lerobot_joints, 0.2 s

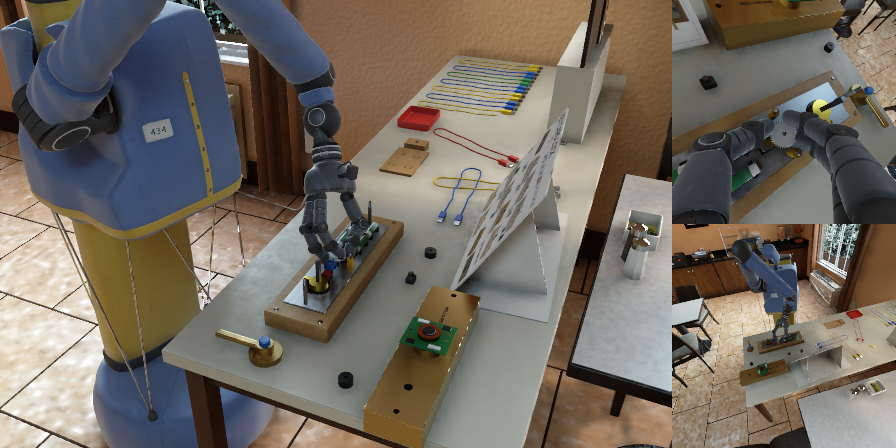R joints 136 -5 -125 124 -70 5 -51, 645 7 76, 48 -37 -79, -28 -93 25, 17, tips 0 -24 177, 15 6 176, -15 25 178. Torso joints 486. Base. Camera 1393 -814 816, -58 63 -52, 74 67 -1
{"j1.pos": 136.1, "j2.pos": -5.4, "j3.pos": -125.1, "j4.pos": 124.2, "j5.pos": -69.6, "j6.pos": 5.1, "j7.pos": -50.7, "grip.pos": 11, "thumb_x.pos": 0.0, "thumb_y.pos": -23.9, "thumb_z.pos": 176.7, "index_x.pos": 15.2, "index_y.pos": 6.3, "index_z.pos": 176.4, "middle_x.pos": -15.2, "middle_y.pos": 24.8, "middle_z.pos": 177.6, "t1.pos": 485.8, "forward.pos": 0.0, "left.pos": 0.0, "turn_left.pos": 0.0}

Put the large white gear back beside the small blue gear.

{"j1.pos": 135.7, "j2.pos": -5.3, "j3.pos": -125.3, "j4.pos": 124.4, "j5.pos": -69.4, "j6.pos": 4.3, "j7.pos": -50.5, "grip.pos": 1, "thumb_x.pos": 0.0, "thumb_y.pos": -19.3, "thumb_z.pos": 175.1, "index_x.pos": 15.2, "index_y.pos": 6.2, "index_z.pos": 176.4, "middle_x.pos": -15.2, "middle_y.pos": 18.0, "middle_z.pos": 176.5, "t1.pos": 485.4, "forward.pos": 0.0, "left.pos": 0.0, "turn_left.pos": 0.0}
